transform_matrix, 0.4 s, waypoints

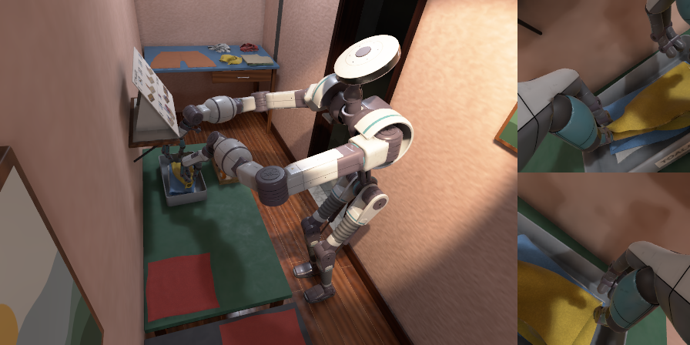R 833 -396 98, 1 1 -100, 99 14 1, 23, tips 21 36 153, 30 80 154, 6 80 154. L 774 -192 105, 10 0 -99, -99 3 -10, 0, tips 21 -44 154, 32 -64 155, 7 -64 154. Base. Camera 861 1038 1110, -27 -74 -62, -96 29 7
right matrix: -0.140 0.990 0.009 0.833 0.990 0.140 0.012 -0.396 0.010 0.011 -1.000 0.098; gripper: 0.023; thumb: 0.021 0.036 0.153; index: 0.030 0.080 0.154; middle: 0.006 0.080 0.154
left matrix: -0.034 -0.994 0.101 0.774 -0.999 0.034 -0.001 -0.192 -0.003 -0.101 -0.995 0.105; gripper: 0.000; thumb: 0.021 -0.044 0.154; index: 0.032 -0.064 0.155; middle: 0.007 -0.064 0.154
base: 0.000 0.000 0.000

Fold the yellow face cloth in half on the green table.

right matrix: -0.140 0.990 0.009 0.814 0.990 0.140 0.012 -0.388 0.010 0.011 -1.000 0.113; gripper: 0.054; thumb: 0.021 0.020 0.153; index: 0.030 0.096 0.154; middle: 0.006 0.096 0.154
left matrix: -0.035 -0.994 0.106 0.775 -0.999 0.035 0.000 -0.173 -0.004 -0.106 -0.994 0.120; thumb: 0.025 -0.077 0.141; index: 0.028 -0.041 0.146; middle: 0.007 -0.055 0.150
